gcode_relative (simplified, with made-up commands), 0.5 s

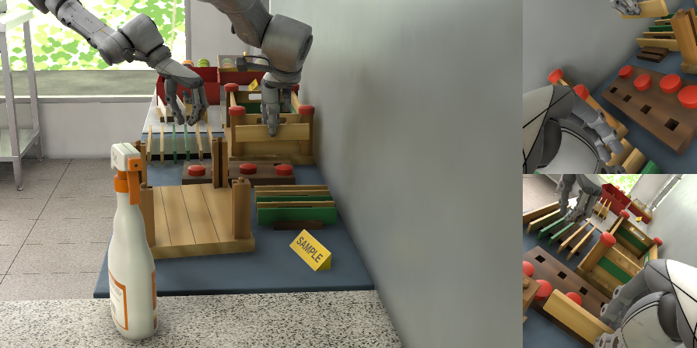R 633 -70 955, 2 7 -100, 19 98 7, 2, tips 17 41 134, 25 60 135, 6 59 135, -11 45 61. L 504 216 909, 4 -4 -100, -86 50 -6, 11, tips 16 -37 134, 25 -65 135, 7 -65 135, -11 -43 71. Base. Camera 229 -1400 1336, 26 91 -33, 96 -27 1

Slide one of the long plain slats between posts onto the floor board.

T1 G91 G1 X-112.1 Y23.8 Z14.6 A0.1 B0.4 C3.3 S0.0
T1 M100 (middle) 0.3 0.2 1.0
T1 M100 (ring) 0.0 2.1 -0.7
T2 G91 G1 X41.8 Y70.9 Z-23.7 A0.0 B-0.1 C18.5 S13.0
